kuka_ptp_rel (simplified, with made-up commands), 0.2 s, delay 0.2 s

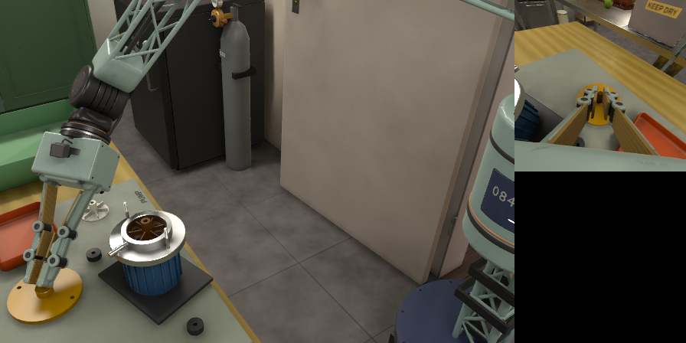R joints 30 64 75 73 50 53, 1044 -294 64, 58 51 -64, 66 -75 0, 12. Torso joints 162. Camera 1039 391 671, -44 -70 -57, -84 54 0

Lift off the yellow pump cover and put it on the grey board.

PTP_REL {A1 0.06, A2 0.22, A3 -0.49, A4 -0.45, A5 0.42, A6 0.24}
GRIP(34.4)
